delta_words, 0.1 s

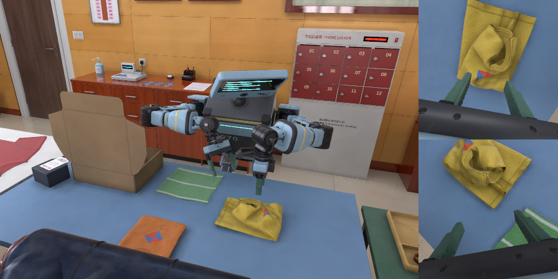R 72 650 1123, 32 86 -41, -85 7 -52, 91. L 199 618 945, 0 100 -1, 31 1 95, 60. Base. Camera 1536, 0 41 91, 100 -1 0

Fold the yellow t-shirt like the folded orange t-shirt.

R right 19 down 8 near 8 cw 9 tipright 1 close 4 L right 0 B500500500
